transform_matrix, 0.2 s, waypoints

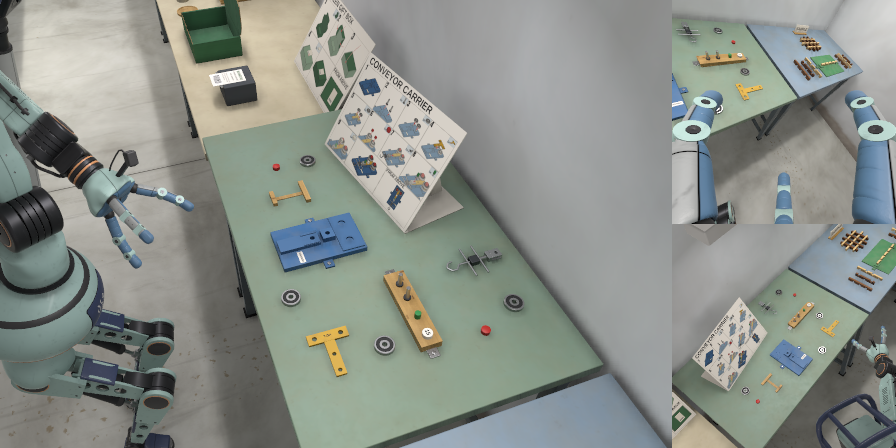R 304 -246 324, 68 -51 -53, -64 -77 -7, 142, tips 0 -82 147, 71 41 147, -71 41 147. Base. Camera 532 -1014 1105, 9 69 -72, 99 -13 0
matrix: 0.369 -0.637 0.676 0.304 -0.387 -0.767 -0.512 -0.246 0.845 -0.073 -0.530 0.324; gripper: 0.142; thumb: 0.000 -0.082 0.147; index: 0.071 0.041 0.147; middle: -0.071 0.041 0.147
base: 0.000 0.000 0.000

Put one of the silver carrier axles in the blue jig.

matrix: 0.370 -0.637 0.676 0.304 -0.387 -0.767 -0.511 -0.246 0.845 -0.072 -0.530 0.324
base: 0.001 0.000 0.000
